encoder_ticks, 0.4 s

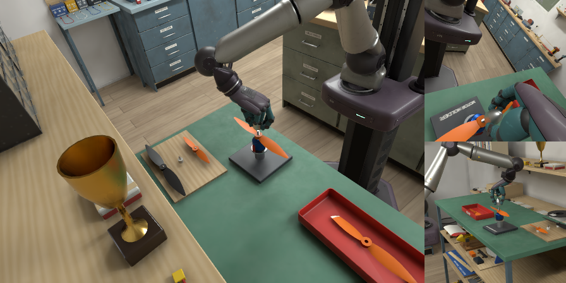R joints -7 38 -29 75 36 104 -150, 501 -20 160, -1 0 -100, -60 80 0, 19, tips 15 30 124, 24 64 125, 6 65 125, -10 42 56, -22 42 51. Torso joints 650. Camera 905 517 711, -31 -68 -67, -83 53 -15
1969,2482,1720,2904,2462,3227,337,19,15,30,124,24,64,125,6,65,125,-10,42,56,-22,42,51,650

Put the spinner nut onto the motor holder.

1970,2485,1721,2907,2461,3222,334,4,17,46,120,23,56,123,6,56,122,-11,43,56,-21,41,52,650
